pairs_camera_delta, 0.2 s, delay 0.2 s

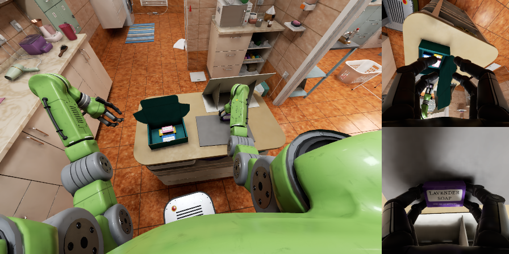R 258 -72 903, -1 46 89, -99 10 -6, 70, tips 19 -44 146, 18 42 146, -18 42 147, -18 -44 147. L -365 -45 633, 34 34 87, -49 -73 48, 29, tips 19 23 146, 18 -23 147, -18 -23 146, -18 23 146. Base. Head -14 57. Camera 1605, 0 -54 -84

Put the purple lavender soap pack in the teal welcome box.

R: position x=-2 y=-17 z=-28 grip=-15 thumb thumb_x=+0 thumb_y=+8 thumb_z=-1 index index_x=+0 index_y=-14 index_z=-1 middle middle_x=+0 middle_y=-15 middle_z=-2 ring ring_x=+0 ring_y=+16 ring_z=-1 | L: position x=+0 y=+0 z=+0 grip=+1 thumb thumb_x=+0 thumb_y=+0 thumb_z=+0 index index_x=+0 index_y=+0 index_z=-1 middle middle_x=+0 middle_y=+0 middle_z=+0 ring ring_x=+0 ring_y=+1 ring_z=-1 | base forward=+0 left=+0 turn_left=+0.0
